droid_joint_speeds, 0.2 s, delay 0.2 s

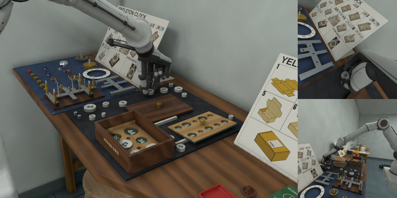R joints -13 33 90 23 30 -53, 735 223 35, -1 0 -100, 82 57 -1, 30, tips 22 41 177, 34 91 178, 9 93 178, -15 59 85, -31 57 78. Torso joints 469. Base. Camera 178 -754 555, 44 78 -45, 87 -49 1

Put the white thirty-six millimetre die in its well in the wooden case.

[0.03, -0.53, 0.48, -0.93, 0.05, 1.35, 0.90, 0.000, 0.000, 0.000, 0.000, 0.000, 0.000, 0.000, 0.000, 0.000, 0.000, 0.000, 0.000, 0.000, 0.000, 0.000, -0.001, 0.000, 0.000, 0.00]
